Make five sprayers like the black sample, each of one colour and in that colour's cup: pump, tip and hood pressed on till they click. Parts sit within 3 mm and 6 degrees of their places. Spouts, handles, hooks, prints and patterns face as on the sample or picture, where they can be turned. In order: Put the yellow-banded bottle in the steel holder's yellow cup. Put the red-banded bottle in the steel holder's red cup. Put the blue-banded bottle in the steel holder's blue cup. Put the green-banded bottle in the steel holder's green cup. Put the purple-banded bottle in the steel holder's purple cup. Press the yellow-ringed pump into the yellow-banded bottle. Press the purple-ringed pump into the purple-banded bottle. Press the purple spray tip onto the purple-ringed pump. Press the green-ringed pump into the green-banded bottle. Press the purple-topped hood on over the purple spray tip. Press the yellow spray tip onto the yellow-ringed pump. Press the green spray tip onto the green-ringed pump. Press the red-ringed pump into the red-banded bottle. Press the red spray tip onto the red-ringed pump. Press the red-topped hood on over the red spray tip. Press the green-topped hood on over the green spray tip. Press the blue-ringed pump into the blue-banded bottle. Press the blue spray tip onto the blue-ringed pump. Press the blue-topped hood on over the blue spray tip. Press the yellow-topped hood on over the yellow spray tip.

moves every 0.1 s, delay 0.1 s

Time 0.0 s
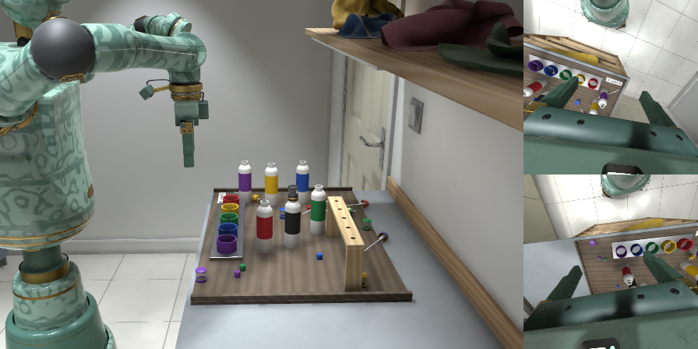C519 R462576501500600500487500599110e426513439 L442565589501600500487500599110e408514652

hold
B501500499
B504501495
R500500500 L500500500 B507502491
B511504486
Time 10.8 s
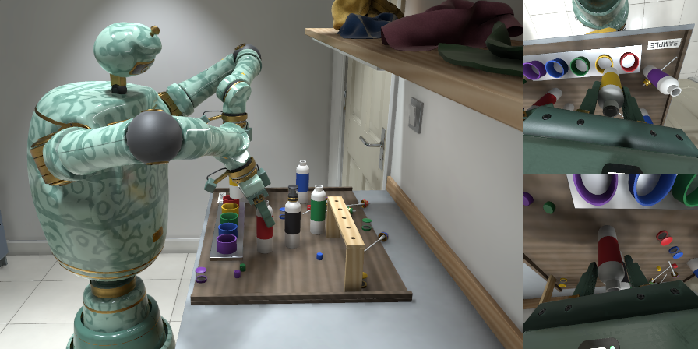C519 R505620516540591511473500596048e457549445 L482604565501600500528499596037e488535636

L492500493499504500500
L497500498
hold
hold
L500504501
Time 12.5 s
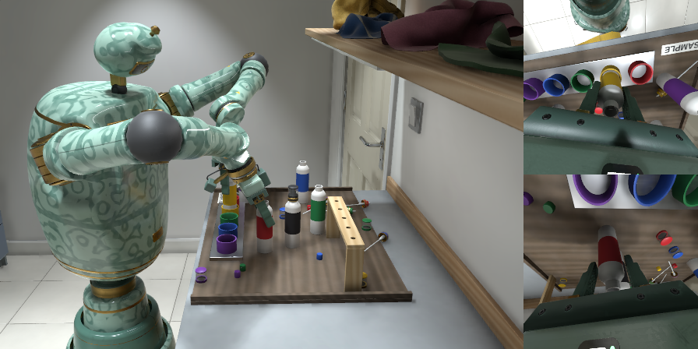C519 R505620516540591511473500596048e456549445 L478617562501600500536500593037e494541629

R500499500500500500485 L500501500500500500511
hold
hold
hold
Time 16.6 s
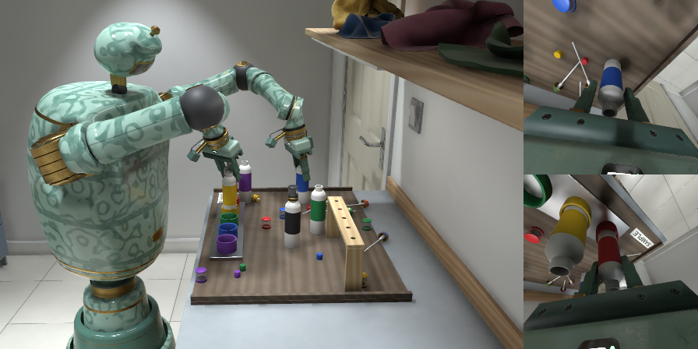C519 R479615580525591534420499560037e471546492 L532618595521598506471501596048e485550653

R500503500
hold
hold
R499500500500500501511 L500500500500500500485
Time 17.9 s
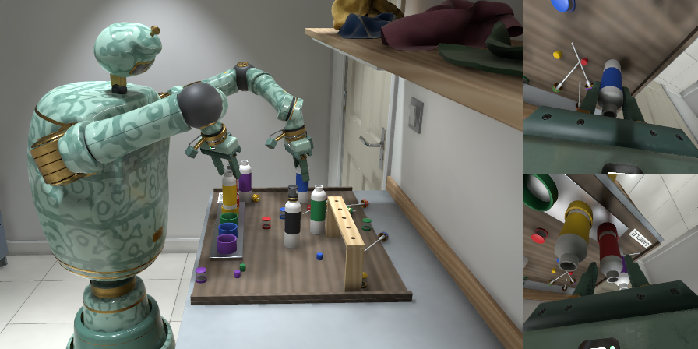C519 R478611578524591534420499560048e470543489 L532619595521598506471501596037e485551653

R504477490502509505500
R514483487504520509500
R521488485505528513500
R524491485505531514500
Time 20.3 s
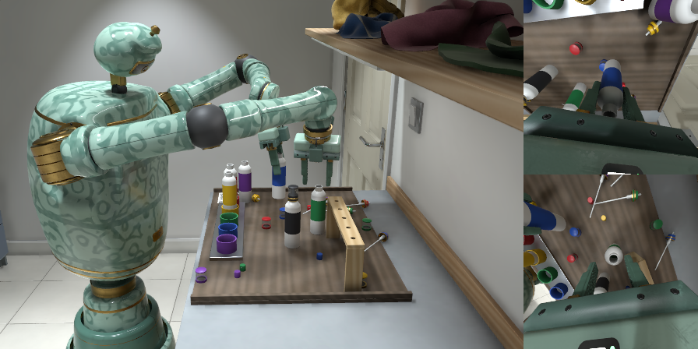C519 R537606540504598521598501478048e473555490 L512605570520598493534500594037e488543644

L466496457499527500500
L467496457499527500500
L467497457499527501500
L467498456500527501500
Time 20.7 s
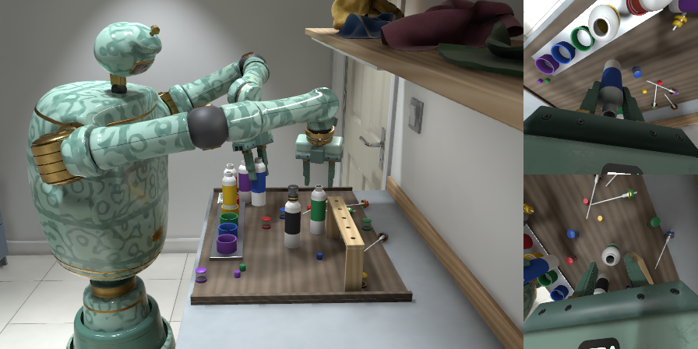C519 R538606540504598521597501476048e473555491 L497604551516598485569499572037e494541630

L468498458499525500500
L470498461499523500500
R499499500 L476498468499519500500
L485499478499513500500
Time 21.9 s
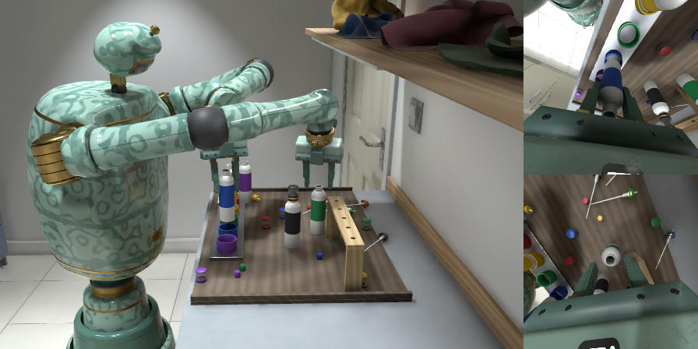C519 R538608540504598521597501476048e473556490 L479604527507598480596499528037e498543607

R501517502 L500517501
R500517503 L499517500
R500515503499501499500 L499515500
R500514502 L499513500
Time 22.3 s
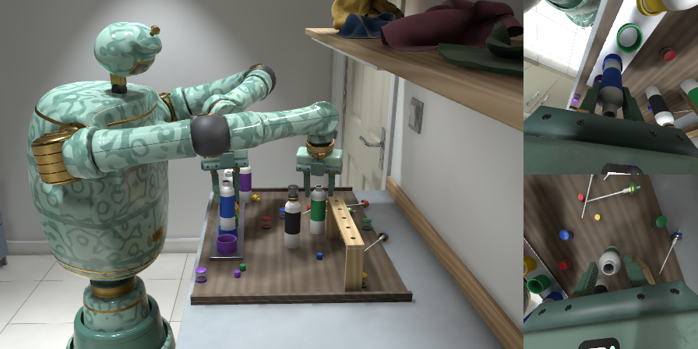C519 R538616541505598520597500476048e474560491 L479612527507598480596499528037e499547606

R500511502500500500500 L499510500
R500509502 L499507500
R500507502 L499505500
L499503501
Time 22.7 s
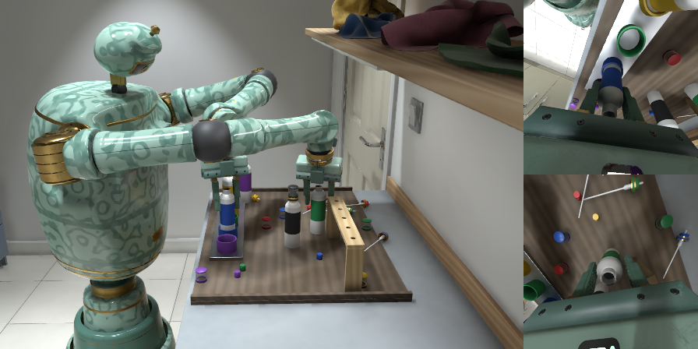C519 R538621542505598520597500475048e474563492 L479616527507598480596499529037e500550605

R499500500
hold
hold
R500499500500500500485 L499502500500500500511
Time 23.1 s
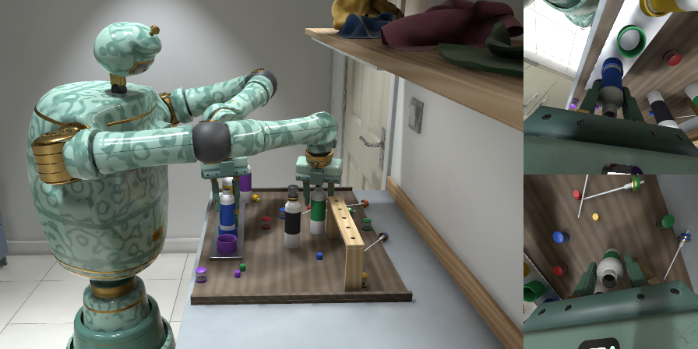C519 R538621542505598520597500475048e474564492 L479616527507598479596499529037e500551605

hold
hold
L500499500
R499499500500500500496 L500498501
L499493502
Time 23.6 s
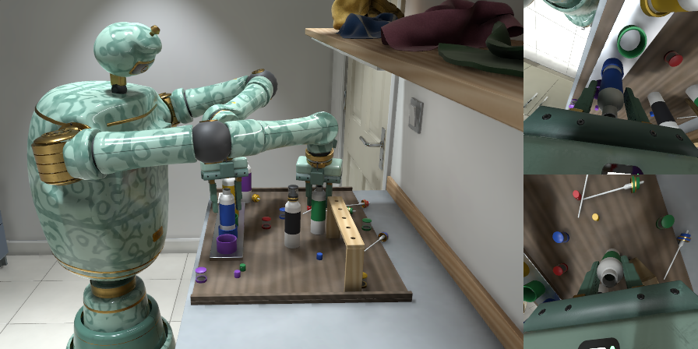C519 R538621542505598520597500475037e474564493 L479617527507598480596499529048e500551605

L498487502e499495504
L498481503
L499478506500500501500
L497476511501500502500
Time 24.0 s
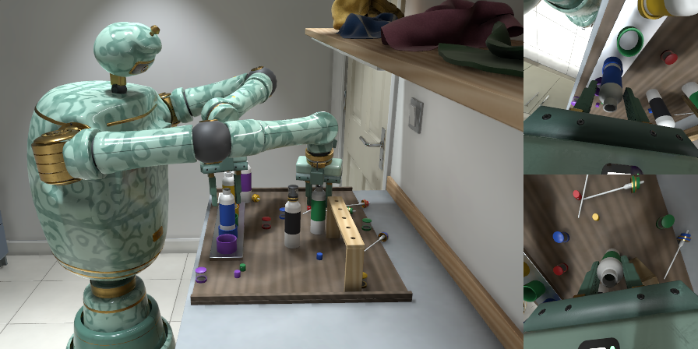C519 R538621542505598520597500475037e474564492 L479612528507598479596499529048e500548607

R500499500 L495475518501501503500
R499494499 L496476530501505504500
R498489499500499500500 L498478544501511504500
R494486500500497500500 L502483555501517502500
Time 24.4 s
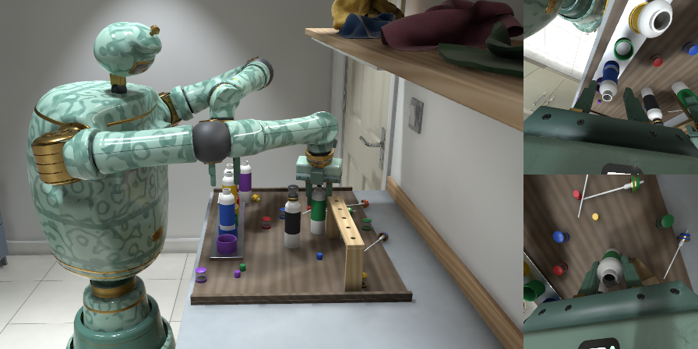C519 R538620542505598520597500475037e474563492 L477601537502598480597503525048e497543617

R487485503500493500500 L506489561501521499500
R473486508500484500500 L508495562500524497500
R460487513500475500500 L510499562500525497500
R452488511500471500500 L512504562500524497500
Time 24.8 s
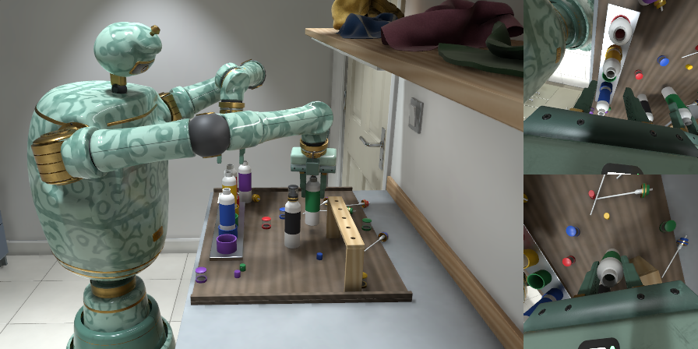C519 R535615543504598520599500484037e474558487 L479596559497598480600503500048e490549644

R448489506500471501500 L513510561500522498500
R447489499500472501500 L513516556501520499500
R445489494500472501500 L513519549501517500500
R445490493499472501500 L510516534501511500500
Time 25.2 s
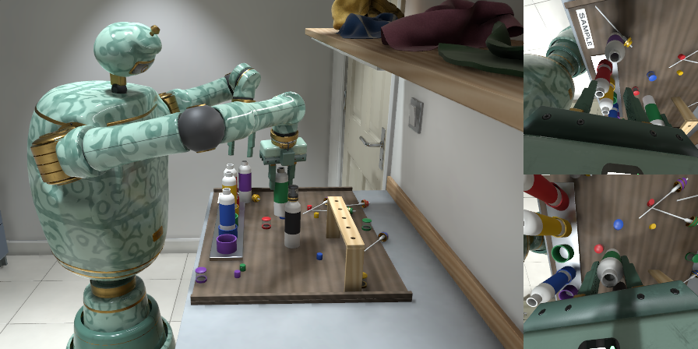C519 R511610546495598520595499531037e471552476 L485599588493598480593499462048e474561668

R446492495499472501500 L506510519501505500500
R451495498500473501500 L503505508501502500500
R457498500500476502500 L501502503
R469499501500482501500
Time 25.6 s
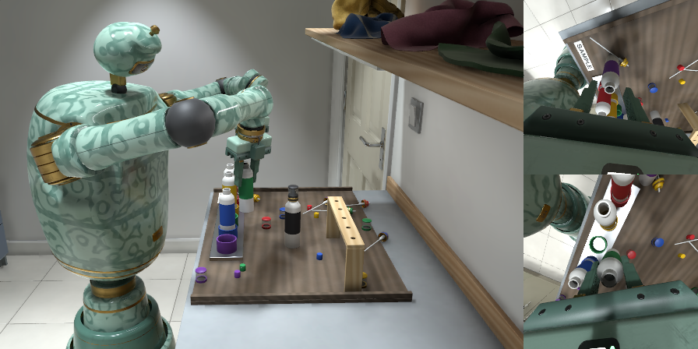C519 R488606544487598515574499567037e468548469 L488604598491598481588499452048e467566674

R482499501500489501500 L499500500
R492499501500494501500
R497500500
R499500500
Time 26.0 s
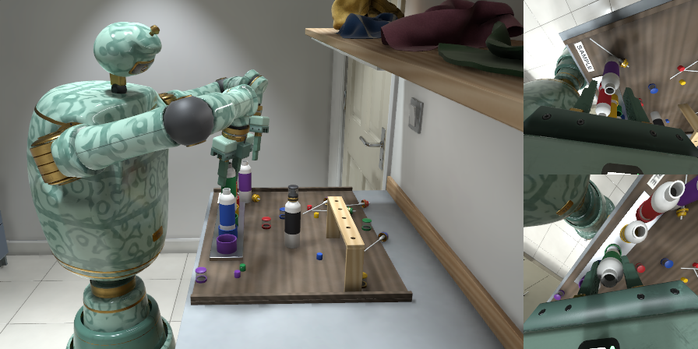C519 R479606545483598512560500580037e468547468 L488604598491598482588499453048e467566674

hold
R500500501 L499501500
R500504502 L499507498
R500508503 L498515497
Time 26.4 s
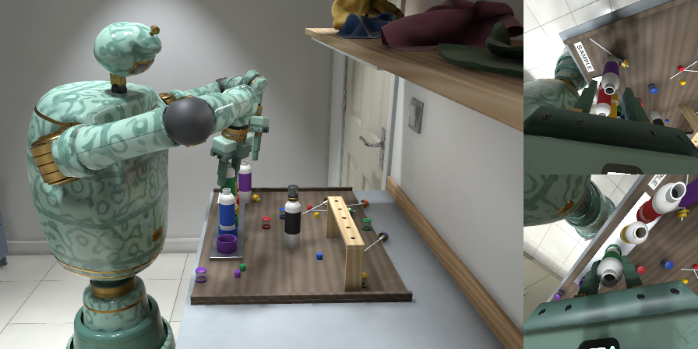C519 R479606545483598512559500580037e468547468 L488605598491598482588499452048e467566674

R500510502 L497519496
R499511500 L496520496
R499513500500500499500 L496519496499501500500
R500514500 L497516496
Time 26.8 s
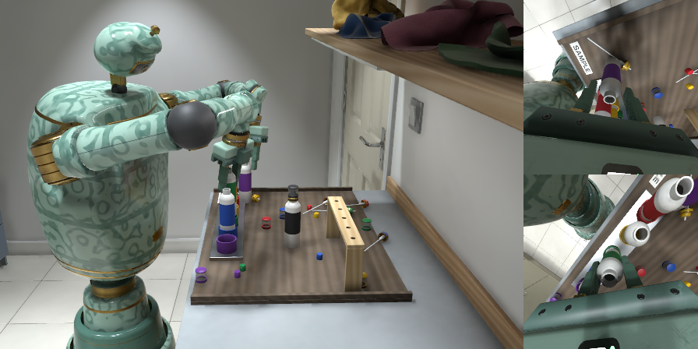C519 R479611546483598512559500580037e469550469 L488613596491598482588500453048e468568674

R500512500 L498512498
R500510500 L499509499
R500508500 L499505499
R500505500
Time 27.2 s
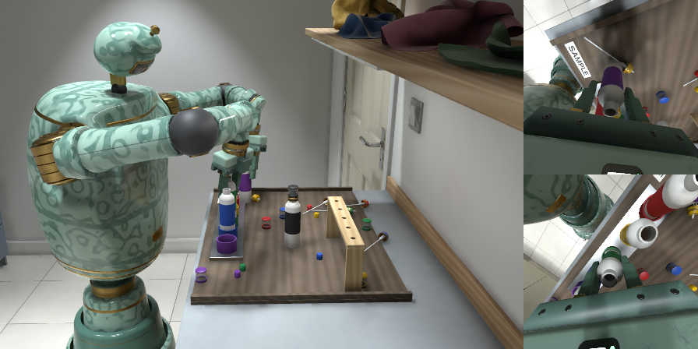C519 R479616546484598512560500580037e470553469 L487619595490598481588499452048e468570674

R500502500
hold
R500500500
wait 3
R500500500500500500510 L500500500500500500485
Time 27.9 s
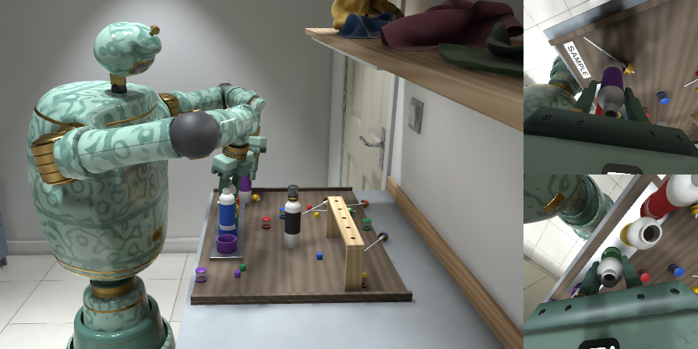C519 R479618546484598512559500580037e470554469 L487619595490598481588499452048e468571673

R500500500500500500509
hold
hold
R499496499
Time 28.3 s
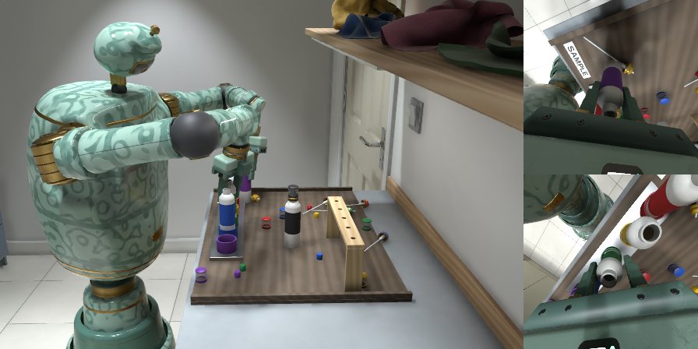C519 R479618546483598512559500580046e470554469 L487619595490598481588499452037e468571673

R500491499 L499499500500500500495
R502485498
R503480497
R505476496501503498500 L500496500
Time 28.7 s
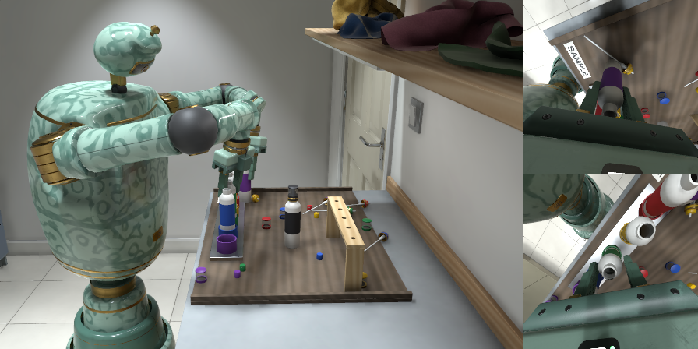C519 R479614545484598512559500580046e469552469 L487619595490598481588499452037e468571673

R508472493504508495500 L500491501
R511469490507512491500 L501486501
R513467486510516489500e484495467 L502483499500499500500
R511471481512520489500 L505474492500498500500
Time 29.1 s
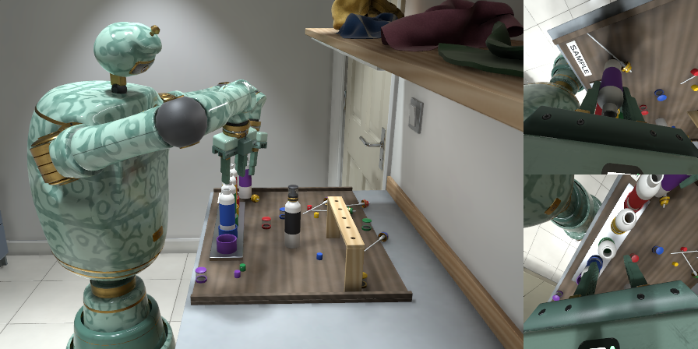C519 R484601542496598521570487571046e465546462 L487615596490598481588499452037e468569674

R507479473512521490500 L508462482500496500500
R501488465512522492500 L510459471501495500500
R496494458514523495500 L510464463500494500500
R492500454515523497500 L509473455500493499500
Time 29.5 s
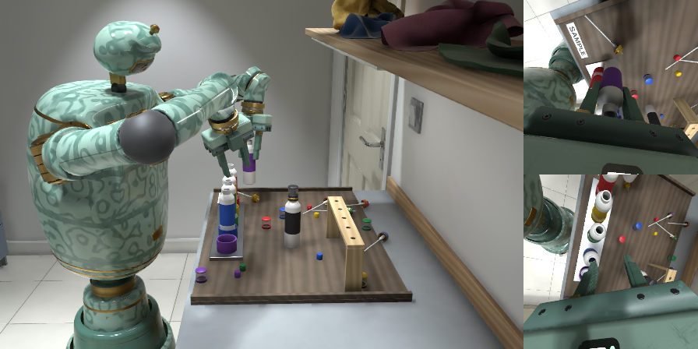C519 R486592528519591537585466540046e454548443 L491599586492598481591500458037e476563667

R489504452514523498500 L508482448500492499500
R488505451514522500500 L508489443499492500500
R487504450514520501500 L507494441499492500500
R487503450515520502500 L506498440499492499500
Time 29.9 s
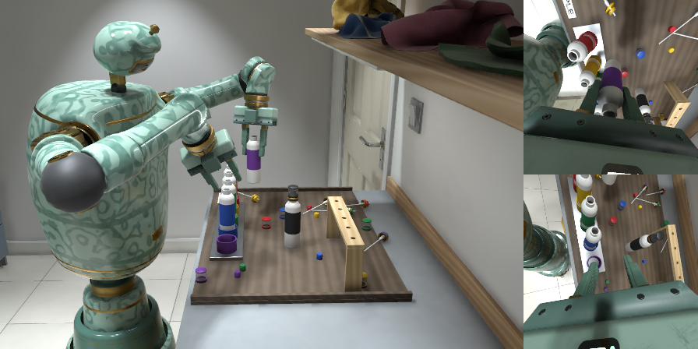C519 R482594507535581547592460500046e430560421 L495592563494598481595500469037e490554647

R487500450515519504500 L504500440499492499500
R487497449516519505500 L501503441499492499500
R489495449516518505500 L497506441499492499500
R489493448516518505500 L489509443499493500500
